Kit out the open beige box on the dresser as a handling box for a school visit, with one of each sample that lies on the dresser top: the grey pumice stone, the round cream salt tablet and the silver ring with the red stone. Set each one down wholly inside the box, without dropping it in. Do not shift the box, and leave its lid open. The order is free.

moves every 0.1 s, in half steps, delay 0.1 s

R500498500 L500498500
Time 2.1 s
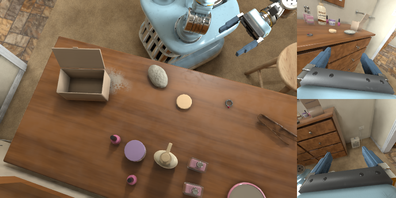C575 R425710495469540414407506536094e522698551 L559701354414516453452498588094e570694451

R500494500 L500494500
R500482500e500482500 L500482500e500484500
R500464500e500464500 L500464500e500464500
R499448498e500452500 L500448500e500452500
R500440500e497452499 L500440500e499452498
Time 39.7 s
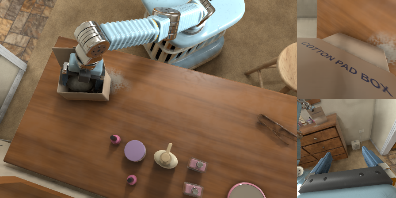C575 R425687495469540414407506536094e522675551 L432695318459589480591541495094e505692370

L509464496486502504500
L513460494486502502500
L511456495484502503500
L511452495482502504500
L520444491480504505500
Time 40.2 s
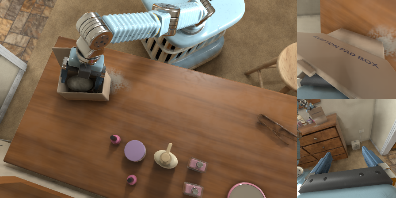C575 R425687495469540414407506536094e522675551 L434687316456586472590542489094e505689373

L526442488479504503500
L537446485478506501500
L548454480480506500500
L565462473481508497500
L573470467481512497500
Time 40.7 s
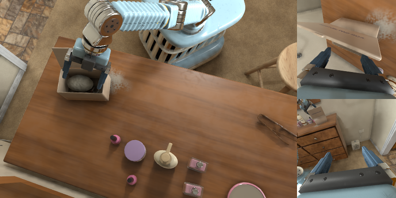C575 R425687495469540414407506536094e522675551 L442675313453579459589541478094e512684374

L577476465483512497500
L575480466485512496500e573490487
L562484472487510495500
L552486474489510496500
L537490481494508496500
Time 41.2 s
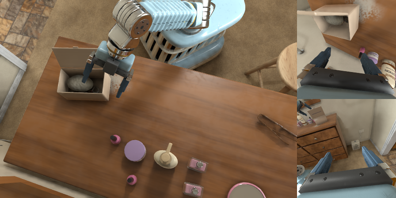C575 R425687495469540414407506536094e522675551 L459670305452574453587534464094e531680371

L527492488497504497500
L515494493
L506494499498500501500
hold
hold
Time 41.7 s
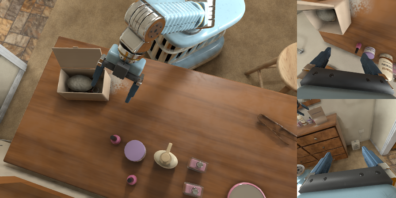C575 R425687495469540414407506536094e522675551 L464669302452574453586531460094e534680371

hold
L531496515504486498500
L560494532506472495500
L588492548508462494500
L595494554507458492500
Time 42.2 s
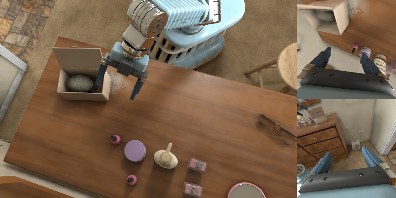C575 R425687494469540414407506536094e522675551 L470668304457575450590531468094e539677374

L592494553506464495500
L579494550505476496500
L561496538
L546496530
L527496516502500499500
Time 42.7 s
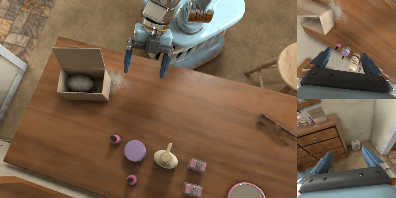C575 R425687495469540414407506536094e522675551 L489668316473578444596528493094e550666398

hold
L503498501
hold
hold
hold
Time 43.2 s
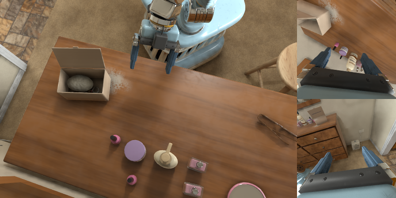C575 R425687495469540414407506536094e522675551 L493668318473579445596528493094e550665402

hold
hold
hold
hold
hold
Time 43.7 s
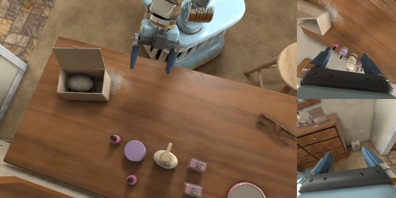C575 R425687495469540414407506536094e522675551 L493668318473579445596528493094e550665402

done
